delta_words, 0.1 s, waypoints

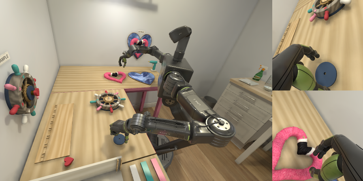R -75 460 1210, 0 100 0, -77 0 64, 28, tips 15 26 124, 23 69 125, 7 69 125, -10 41 66, -21 39 60. L -5 571 439, -1 100 0, 77 1 -64, 81, tips 15 1 125, 24 -94 126, 6 -96 125, -10 -41 65, -21 -39 59. Base. Camera 609, 8 52 85, 99 -15 0

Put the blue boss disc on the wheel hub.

R right 0 cw 1 open 1t499499501i500500500m500501499l500501498 L down 20 near 1 ccw 1 close 7t500493500i500503500m500504500r500500498l500500498 B500500500
